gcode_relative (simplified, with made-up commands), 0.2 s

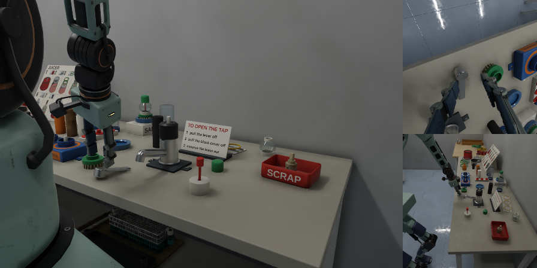R 371 414 66, 22 40 -89, -19 91 36, 50. Camera 12 -234 299, 73 63 -25, 66 -76 1

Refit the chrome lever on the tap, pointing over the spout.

G91 G1 X1.4 Y0.4 Z0.7 A-2.7 B7.4 C-0.9 S50.4
